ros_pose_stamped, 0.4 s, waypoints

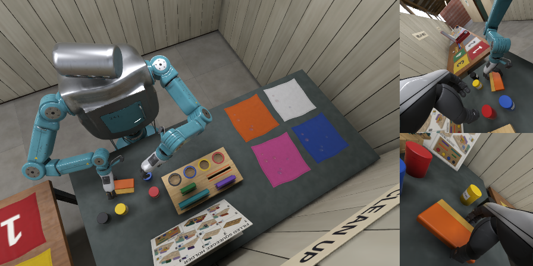R 380 -201 815, -1 0 -100, 92 -38 -1, 68, tips 15 5 124, 21 88 125, 4 89 125. L 463 14 1074, 0 -3 -100, -17 98 -3, 43, tips 15 -18 124, 21 -76 126, 4 -76 126. Base. Camera 761 25 2016, -34 24 -91, 48 88 6
right_pose: {position: {x: 0.3801, y: -0.2014, z: 0.8151}, orientation: {x: -0.832, y: -0.555, z: 0.002, w: 0.002}}
right_gripper: {position: 0.0681}
right_thumb: {thumb_x: 0.0152, thumb_y: 0.0052, thumb_z: 0.1245}
right_index: {index_x: 0.0214, index_y: 0.0879, index_z: 0.1254}
right_middle: {middle_x: 0.0038, middle_y: 0.0887, middle_z: 0.1253}
left_pose: {position: {x: 0.4627, y: 0.0139, z: 1.0742}, orientation: {x: 0.087, y: -0.996, z: 0.016, w: 0.001}}
left_gripper: {position: 0.0433}
left_thumb: {thumb_x: 0.0154, thumb_y: -0.0178, thumb_z: 0.1243}
left_index: {index_x: 0.0214, index_y: -0.0760, index_z: 0.1256}
left_middle: {middle_x: 0.0041, middle_y: -0.0762, middle_z: 0.1258}
base: {forward: 0.0000, left: 0.0000, turn_left: 0.000}

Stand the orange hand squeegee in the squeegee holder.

right_pose: {position: {x: 0.3809, y: -0.2017, z: 0.8316}, orientation: {x: -0.832, y: -0.555, z: 0.002, w: 0.002}}
right_gripper: {position: 0.0532}
right_thumb: {thumb_x: 0.0171, thumb_y: 0.0357, thumb_z: 0.1212}
right_index: {index_x: 0.0210, index_y: 0.0678, index_z: 0.1242}
right_middle: {middle_x: 0.0039, middle_y: 0.0768, middle_z: 0.1242}
left_gripper: {position: 0.0436}
left_thumb: {thumb_x: 0.0155, thumb_y: -0.0175, thumb_z: 0.1243}
left_index: {index_x: 0.0206, index_y: -0.0760, index_z: 0.1256}
left_middle: {middle_x: 0.0041, middle_y: -0.0763, middle_z: 0.1258}
base: {forward: -0.0002, left: 0.0000, turn_left: 0.000}
